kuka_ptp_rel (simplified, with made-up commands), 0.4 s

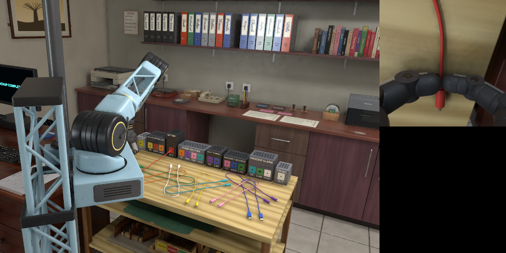R joints -54 69 35 79 -43 43 -38, 254 771 803, -6 6 -100, -75 66 8, 0, tips 0 -14 156, 30 120 161, 0 9 160, -30 117 163. Torso joints 584. Base. Camera -9 -986 1565, 33 89 -31, 94 -34 4

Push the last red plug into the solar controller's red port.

PTP_REL {A1 0.35, A2 -1.29, A3 0.42, A4 0.76, A5 0.47, A6 0.58, A7 -0.08}
GRIP(0.1)
SET_index({index_x 0.0, index_y -7.4, index_z 5.4})
SET_ring({ring_x 0.0, ring_y -2.2, ring_z 1.7})
